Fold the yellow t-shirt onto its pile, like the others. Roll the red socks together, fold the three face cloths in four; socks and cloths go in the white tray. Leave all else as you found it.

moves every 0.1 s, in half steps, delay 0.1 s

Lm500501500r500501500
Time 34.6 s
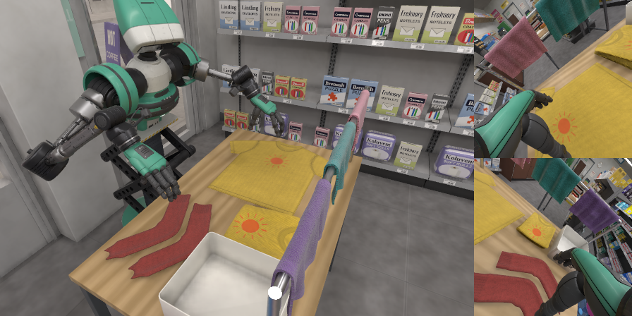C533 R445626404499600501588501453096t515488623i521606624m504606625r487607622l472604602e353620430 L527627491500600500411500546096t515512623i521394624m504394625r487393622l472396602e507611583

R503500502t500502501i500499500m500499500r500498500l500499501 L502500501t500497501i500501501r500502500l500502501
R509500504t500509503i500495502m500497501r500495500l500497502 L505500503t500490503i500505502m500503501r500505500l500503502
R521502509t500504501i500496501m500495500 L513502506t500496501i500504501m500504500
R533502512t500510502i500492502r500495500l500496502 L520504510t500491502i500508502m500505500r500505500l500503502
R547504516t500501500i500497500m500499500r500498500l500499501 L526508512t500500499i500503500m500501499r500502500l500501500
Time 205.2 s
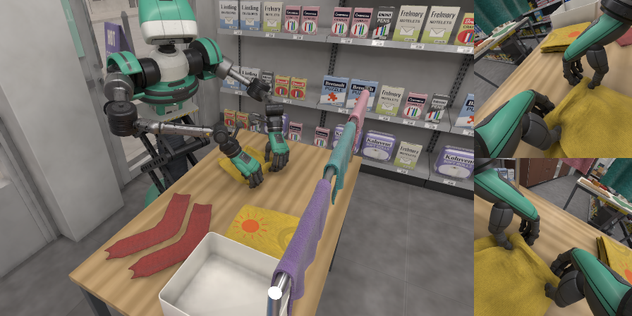C533 R511665463500597523588511454019t516533622i521567624m504569624r487567621l472569609e405601465 L532662482477597501461490592022t516468622i521432625m504430624r487432621l472430610e527622588

R495500504i500497500m500498500 L498500506t500496499i499503499m500503500r500502500l501502500
Rt500503500i500497500m500497500r500497500l500497500 L498502506r500502500l500503500
R497500501t500503499i500496499r500497500l500497500 Lt500496499i500504500r500502500
R497500501t500504499i500496499m500497500 Lm500502500r500502500
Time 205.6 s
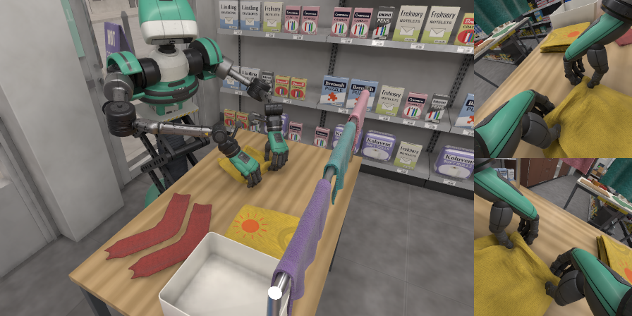C533 R510665463500597523588511454014t516536622i521564625m504566624r487564621l472566610e404601464 L532662483477597501462490592018t516466622i521433624m504433624r487435621l473433610e527623589

Ri500496499r500498500l500498500 L499500502i500504500
Rm500498500l500498500 Lt500496499i500504499m500502500r500502500l500501500
Rt500503500r500498500 Li499504499m500502500l500502500
Ri500497500m500498500 Li500504499m500502500r500502500
Ri500496499l500499500
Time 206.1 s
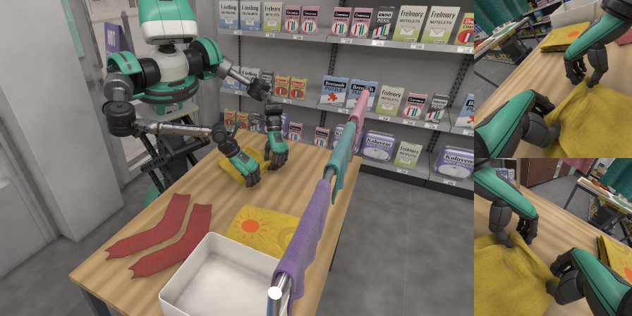C533 R510665463500597523588511454009t516538622i521562624m504563625r487560621l472562609e404601464 L532662483477597501461490592015t516464622i521435625m504434625r487437622l472435610e527623590

Rt500504499m500498499r500498500l500498500 Li500504499
Ri499495499m500498500 Lt500496499m500502499
Lr500501500
Rt500504499m500498500 Li500504499
R500498500t500505499i500495499m500498499r500499500l500499500 Ll500501500
R500496500m500498499 L500498500
R500494500t500506498m500498499r500498500l500498500 L500494500
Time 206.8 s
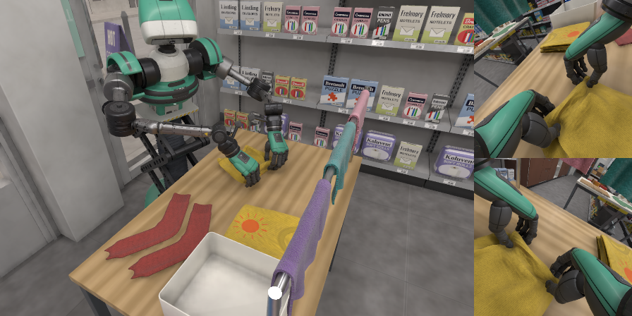C533 R510665463500597523588511454007t516539623i521561625m504561625r487558621l472560609e404601464 L532662483477597501462490592014t516464622i521435625m504435624r487438622l472436610e527623590

R500492500i500495499m500498500 L500492500
R500488500 L500490500t500496499
R499486502 L500486500i499504499
R496484502i500495499m500498500r500499500l500499500 L499482502r500501500
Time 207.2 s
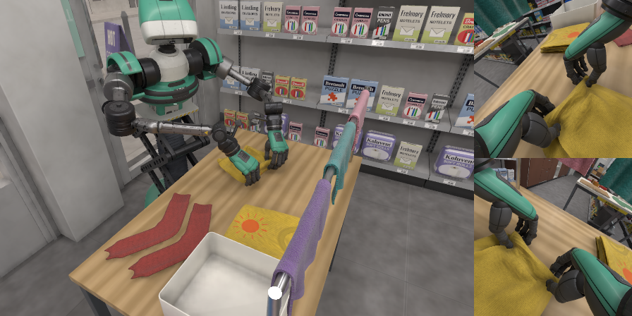C533 R510663463500597523588511454003t516540622i521560625m504559624r487556621l472558609e404601464 L532661483477597501462490592013t516464622i521436624m504436624r487438622l472437610e528622590

R495480504499500497500t500505499 L497478505498500499500t500496499
R494472506498500496500 L494472506497500498500
R492466509496500495500i499495498m500498499r500499500l501499500 L492466509495500497500e510488514
R491462511496500495500t500506498i499494498 L491460511494500498500
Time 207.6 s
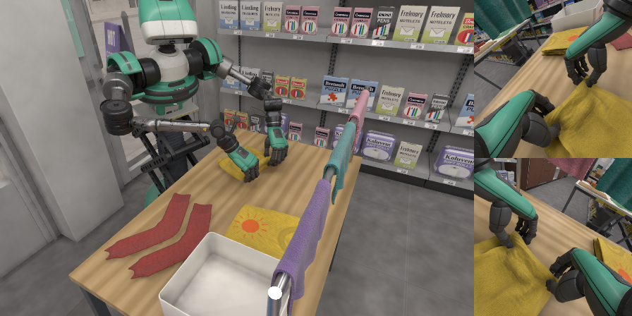C533 R509659464501597523588509454003t516540623i521559625m504558625r487555621l472557609e402599464 L531657484477597500461491592012t516463622i521437624m504436624r487439622l472437610e528621591

R488460511499500494500m500497499r500499500l500498500e478480493 L491460513494500498500m500502500
R490460512499500494500r500499500e478480493 L490460512494502498500
R488462511497500493500e478482493 L490462512495500497500
R488468511496500495500 L491466511495500497500t500496499r500501500
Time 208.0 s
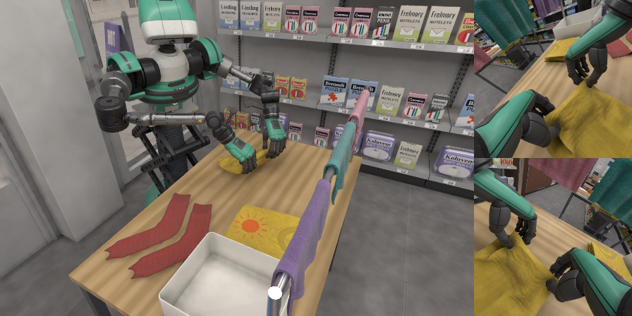C533 R507651466506598521588505454002t516541623i521559625m504557625r487554621l472555609e398595462 L529649486479598496462496592012t516463622i521437624m504436624r487439622l472437610e530619594

R490470508498500496500 L492470509494500498500l501501500
R495478508499500497500 L494478506i500504499
R497486505499500497500 L497486505498500499500
hold
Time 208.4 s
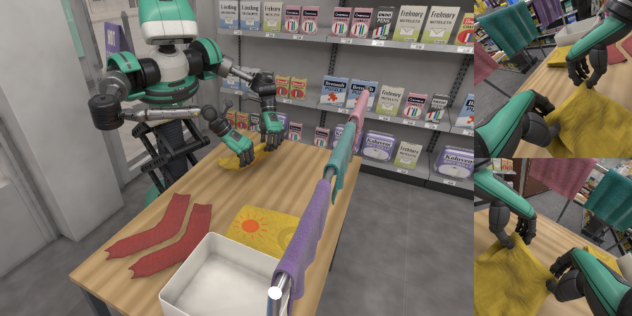C533 R506646468508598519589501453002t516541623i521559625m504557625r487553621l472555609e394593461 L527643488480598492462500592011t516463622i521437624m504437624r487440622l473438610e531618597

hold
hold
hold
R496496502 L498496503t500495499
R494492506 L494492506497500501500
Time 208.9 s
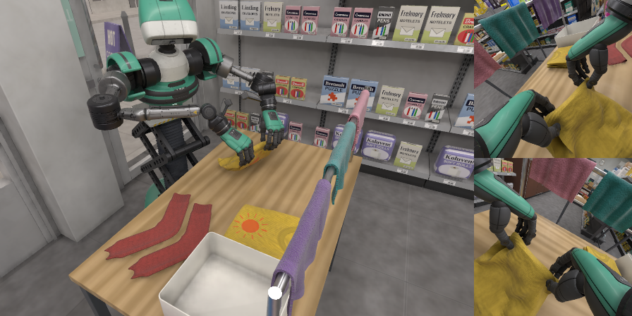C533 R506645468509598519589500454002t516541623i521559625m504557625r487553621l472555609e394593461 L527642488481598492462500592011t516463622i521437624m504437624r487440622l473438610e531618597

R491484511499500497500 L491484511
R486478515 L487480516498500499500m500502500r500501500l500501500
R482474517498500496500 L484474518498500499500
R480470520 L483470520497500498500i500504500
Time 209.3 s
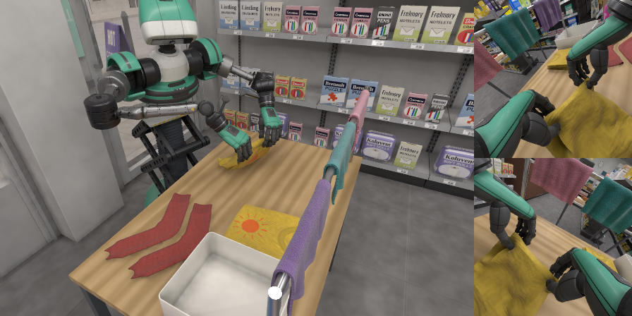C533 R504642470511598518589499454002t516541623i521559625m504557625r487553621l472555609e392593461 L525639490481598491462501592011t516463623i521437624m504437625r487440622l473438610e532618599

R479468522498498496500 L481466521496500500500i500505499r500501500
R479464525 L479464522496500500500m501502499
R479462525498500496500 L479462522497500498500t500494499r500502500l500501500
R480462523 L480462523497500498500m500503499
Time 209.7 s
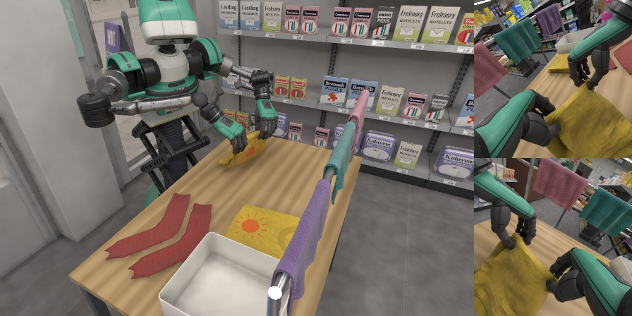C533 R500635475513598517589496454002t516541623i521559625m504557625r487553621l472555609e388591460 L521633494482598488462504592010t516463623i521438625m504437625r487440622l473439610e533616602

R481464519499500497500 L484464521
R483466515499500497500e486482500 L485466516498500499500i500505499
R487466516 L487464513497500498500t500493498r500501499l500501500
R490466512499498497500 L490464512i500506499m500503500
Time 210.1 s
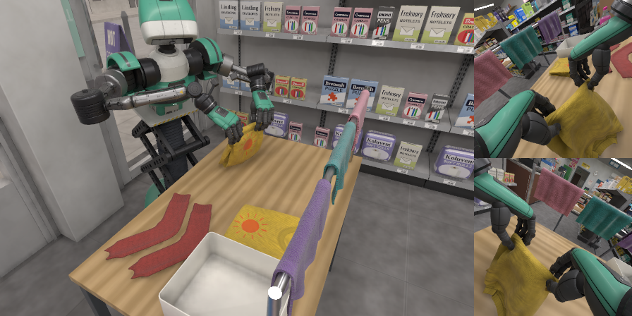C533 R496628478515598515588493454002t516541623i521559625m504557625r487553621l472555609e384588460 L518625498484598486462507592010t516463623i521438625m504438625r487441622l473440610e534614604

R490464512499498497500 L491464513497500501500r500502500
R489460510498500496500 L490460512497500501500l500501500
R488458511 L488458511497500498500t501492498i499507499m501504499e506480502
R488456511498500499500 L488456511i499507498l500501500
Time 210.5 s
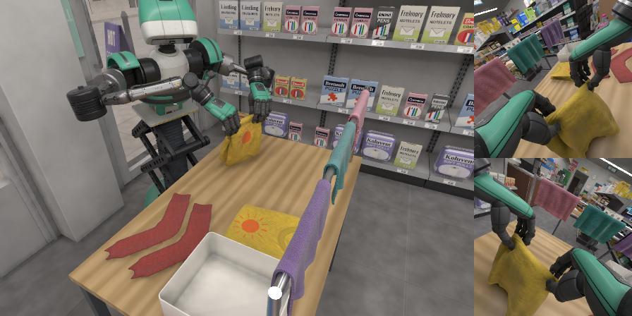C533 R494620480518597514588491454002t516541623i521559625m504557625r487553621l472555609e382585460 L516618501484597484461509592009t516463623i521438625m504438625r487443622l473441610e535612605

R490456512498498499500 L491456511498500499500r500502499l500501500
R491458511498498496500 L491456511497498501500t500491497i500507498m500504499l500502500
R492458509 L491460511496498500500i500507498r500502499
R490460508499498497500 L492460509
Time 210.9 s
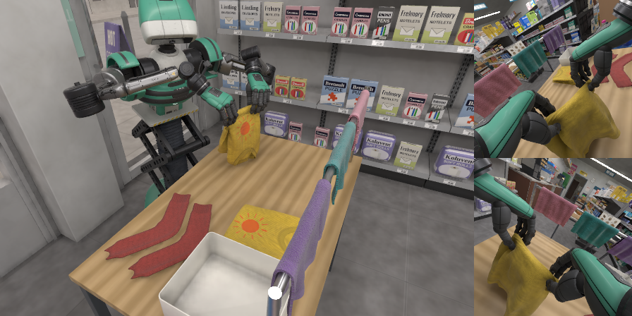C533 R492612482519597513589489455002t516541623i521559625m504557625r487553621l472555609e381583461 L514609503485597482461511591009t516463624i521439626m504439626r487444622l473443610e536608605

R492464509 L493464507498500499500m500504498
R493468507499500497500t500506498e496484502 L493466507498500499500
R496472507i500494498e494484501 L494470506
R497476505498498499500 L496476507
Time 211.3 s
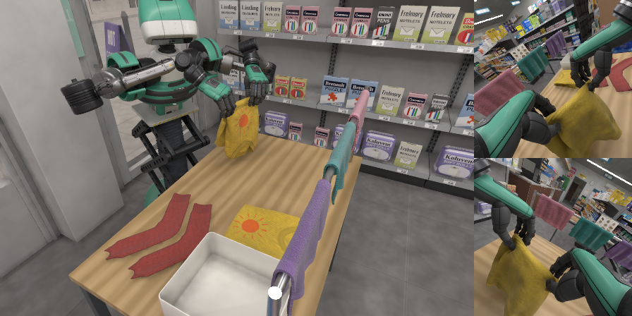C533 R491605484521597513589487455002t516541623i521559625m504557625r487553621l472555609e380580461 L513602504486597480461513591008t516463624i521439626m504440625r487444622l473443609e536606603

R496482502 L498482503498498499500
R498488503 L498490503
L499494502
hold
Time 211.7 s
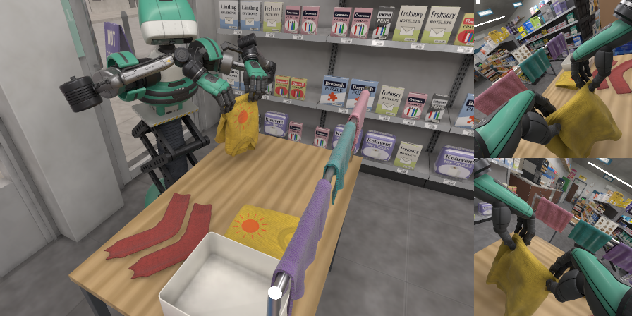C533 R491602485521597513589487456002t516541623i521559625m504557625r487553621l472555609e379578461 L512599505487597479460514591008t516463624i521439626m504440625r487444622l473443609e537604603

hold
hold
hold
hold
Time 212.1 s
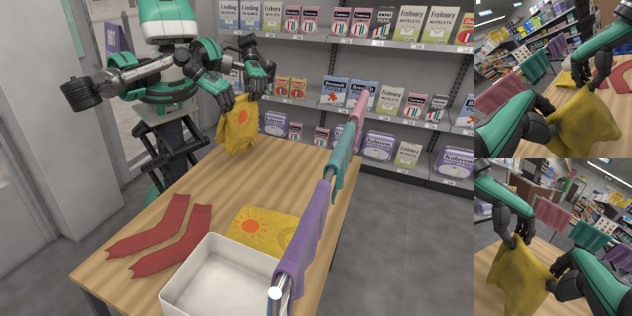C533 R491602485521597513589487456002t516541623i521559625m504557625r487553621l472555609e380578461 L512599505487597479460514591008t516463624i521439626m504440625r487444622l473443609e537604602

hold
hold
hold
hold
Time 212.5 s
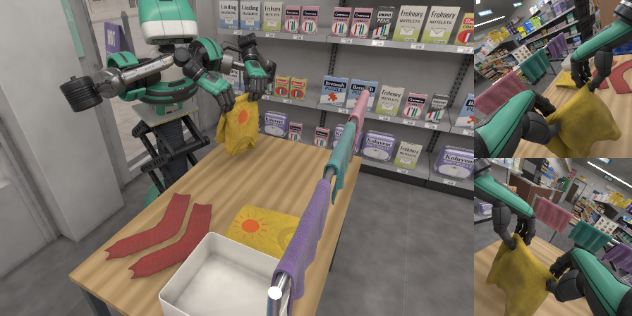C533 R491602485521597513589487456002t516541623i521559625m504557625r487553621l472555609e380578461 L512599505487597479460514591008t516463624i521439626m504440625r487444622l473443609e537604602

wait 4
B500499500
B501496501
B504490504
B508482508
R496500495501500498500 B512474511
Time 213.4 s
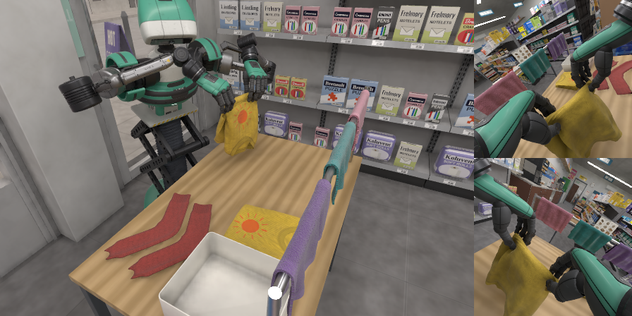C533 R490601484520597512589487457002t516541623i521559625m504557625r487553621l472555609e379578460 L512599504487597479459514590008t516463624i521439626m504440625r487444622l473443609e536604601

B515465514
B518458517
B521451521
R499500497 B524446523
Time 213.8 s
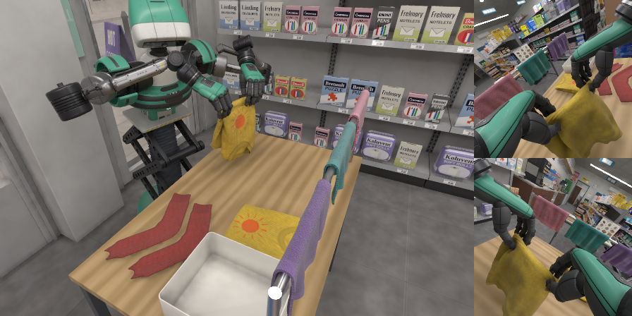C533 R488601472520597514591486461002t516541623i521559625m504557625r487553621l472555609e378578445 L508599493488597478456514589008t516463624i521439626m504440625r487444622l473443609e529604593

B527441526
B529437527
R499500497 B530434528
B530432529
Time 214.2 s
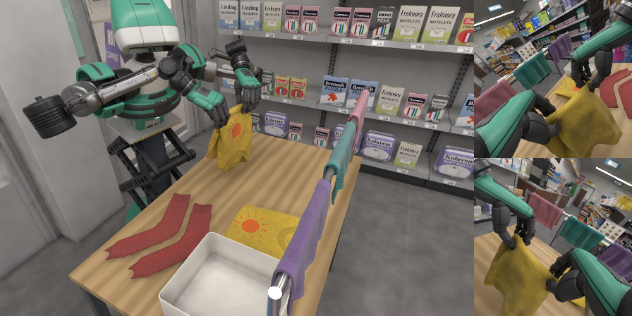C533 R486602453519597515594486467002t516541623i521559625m504557625r487553621l472555609e378578420 L504599476489597478449514585009t515463624i521439626m504439625r487444622l473443609e518604578

B531432530
B531432530
B530433528
B529435527
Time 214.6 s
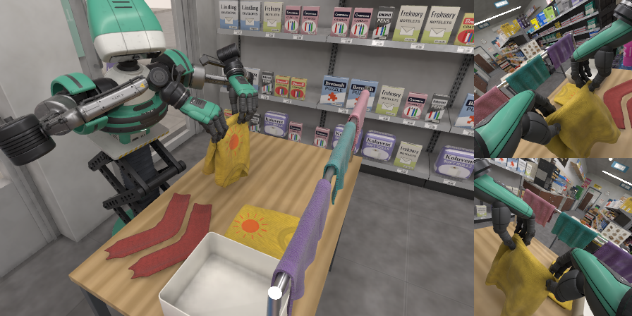C533 R484601431518597517596486475002t516541623i521559625m504557625r487553621l472555609e380578389 L501599456491597477442514581009t515463624i521439626m504439625r487444622l473443609e507604559

B528438526
B526443525
B523448522
B520455519
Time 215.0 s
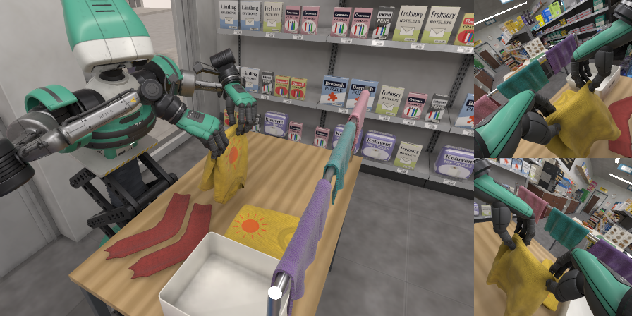C533 R485602412517597518597486482002t516540623i521559625m504557625r487553621l472555609e384578362 L500599437493597476437514576009t515463624i521439626m504439625r487444622l473443609e498604540

B517462517
B513469514
B510477510
B506485506
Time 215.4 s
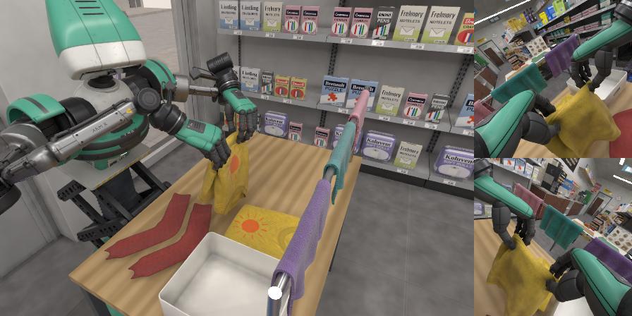C533 R486602400516597519598486487002t516540623i521559625m504557625r487553621l472555609e387578345 L500599427494597476433514573009t515463624i521439626m504439625r487444622l473443609e492604528

hold
hold
hold
hold
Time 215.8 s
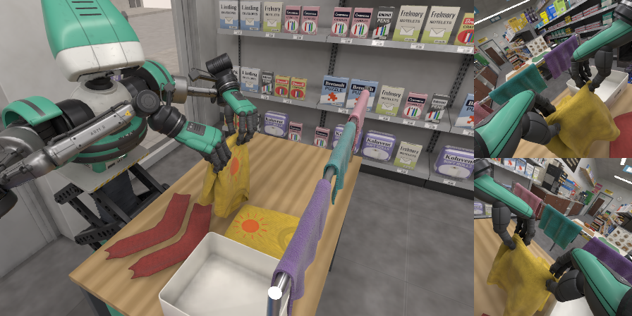C533 R486602399516597519598486488002t516540623i521559625m504557625r487553621l472555609e388578341 L500599425494597476433514573009t515463624i521439626m504439625r487444622l473443609e491604525

hold
hold
hold
hold
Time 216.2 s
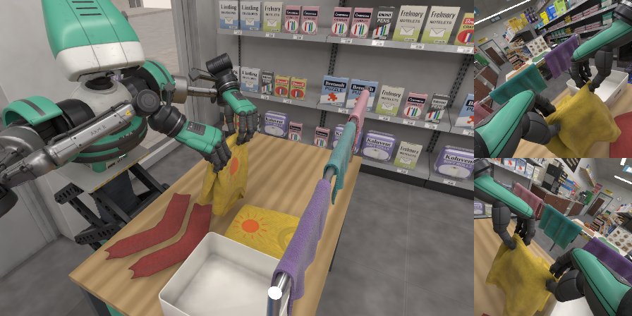C533 R486602399516597519598486487002t516540623i521559625m504557625r487553621l472555609e388578341 L500599425494597476433514573009t515463624i521439626m504439625r487444622l473443609e491604525

hold
hold
hold
hold
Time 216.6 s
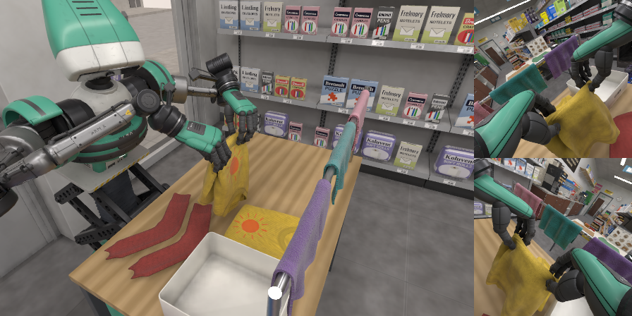C533 R486602399516597519598486488002t516540623i521559625m504557625r487553621l472555609e388578341 L500599425494597476433514573009t515463624i521439626m504439625r487444622l473443609e491604525

hold
hold
hold
hold
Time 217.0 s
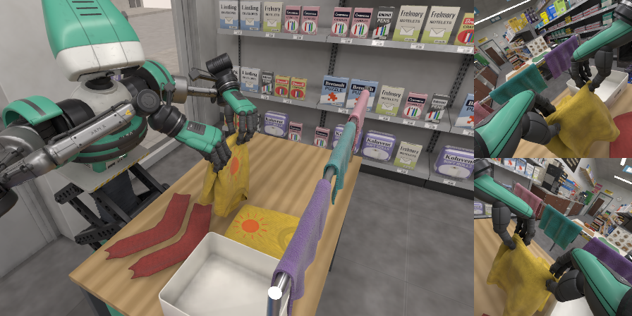C533 R486602399516597519598486488002t516540623i521559625m504557625r487553621l472555609e388578341 L500599425494597476433514573009t515463624i521439626m504439625r487444622l473443609e491604525

hold
hold
hold
hold
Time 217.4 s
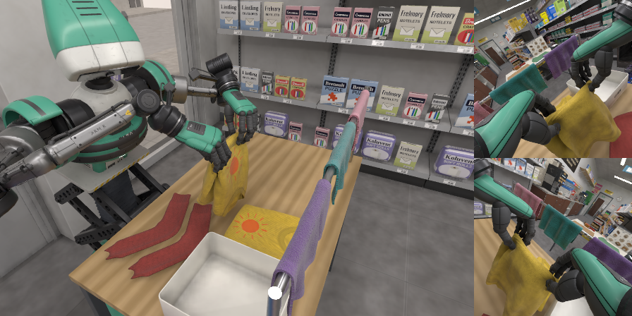C533 R486602399516597519598486488002t516540623i521559625m504557625r487553621l472555609e388578341 L500599425494597476433514573009t515463624i521439626m504439625r487444622l473443609e491604525

hold
hold
hold
hold
